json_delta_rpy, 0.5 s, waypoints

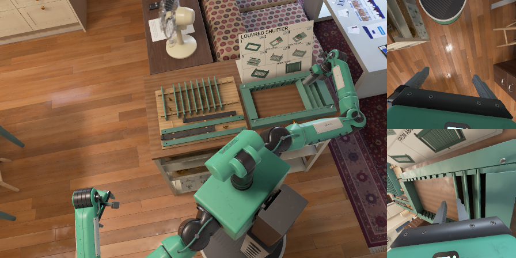R 188 -784 81, 33 44 -83, -51 -66 -55, 24. L 420 424 274, 0 0 -100, -43 90 0, 110. Base. Camera -123 295 1504, 38 -28 -88, -73 -67 -10

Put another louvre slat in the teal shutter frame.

{"right": {"position": {"x": 146.1, "y": 117.3, "z": 10.2}, "rotation": {"roll": -9.7, "pitch": 7.8, "yaw": -0.6}}, "left": {"position": {"x": 0.5, "y": 0.4, "z": -0.2}}, "base": {"forward": 0.1, "left": -0.1, "turn_left": 0.0}}
